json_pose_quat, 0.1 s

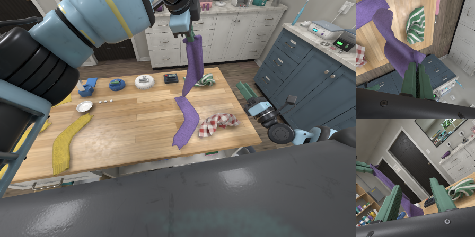R 477 -327 1053, 93 29 23, 37 -79 -49, 50. L 601 -136 1192, 42 -40 -81, 79 -27 54, 3. Base. Head -10 55. Camera 141 -12 1380, 57 -10 -82, -17 -99 0
{"right": {"position": [0.477, -0.327, 1.053], "rotation": [0.314, -0.616, 0.070, -0.719], "gripper": 0.050}, "left": {"position": [0.601, -0.136, 1.192], "rotation": [0.298, 0.794, 0.525, 0.068], "gripper": 0.003}, "base": [0.000, 0.000, 0.000], "head": [-0.172, 0.958]}

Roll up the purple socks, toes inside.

{"right": {"position": [0.477, -0.328, 1.053]}, "left": {"position": [0.611, -0.147, 1.190], "rotation": [0.322, 0.761, 0.560, 0.055], "gripper": 0.001}}
